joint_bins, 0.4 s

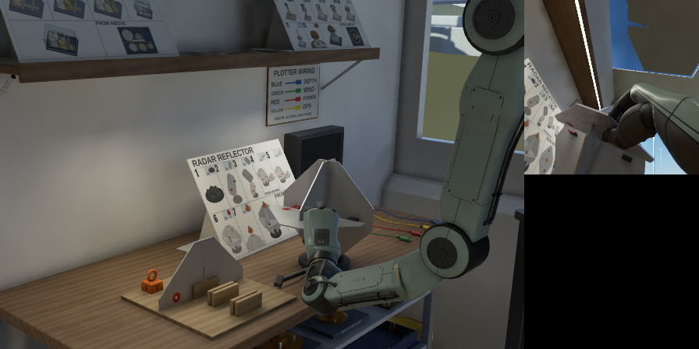R joints 56 2 62 -135 -75 132, 214 -522 159, -32 -94 -12, -3 -11 99, 0, tips 19 40 150, 28 55 144, 7 55 142, -13 45 71. Torso joints 787. Base. Camera 745 990 651, -25 -94 -23, -97 25 2

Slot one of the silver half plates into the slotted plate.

146 131 125 117 139 140 0 128 128 128 128 128 128 128 128 128 128 128 128 128 128 128 128
